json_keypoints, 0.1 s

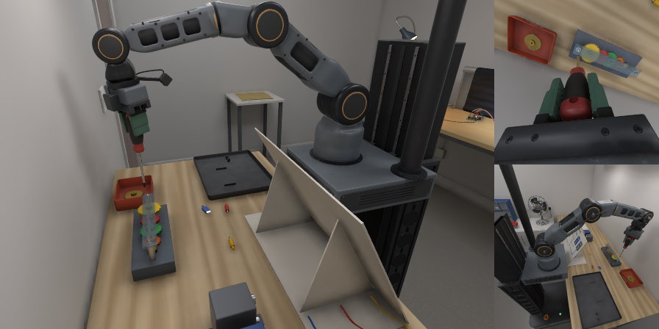R 624 -15 278, -10 -6 -99, -53 84 0, 31. Base. Camera 566 717 498, -26 -86 -43, -96 29 -1
{"arm": {"points": [635.3, -7.9, 396.8, 637.5, -37.2, 277.6, 610.0, 6.3, 277.5]}, "base": [0.0, 0.0, 0.000]}

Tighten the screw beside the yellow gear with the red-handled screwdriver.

{"arm": {"points": [634.8, -8.7, 395.5, 628.3, -24.5, 276.3, 617.9, -7.4, 276.3]}, "base": [0.1, 0.0, 0.000]}
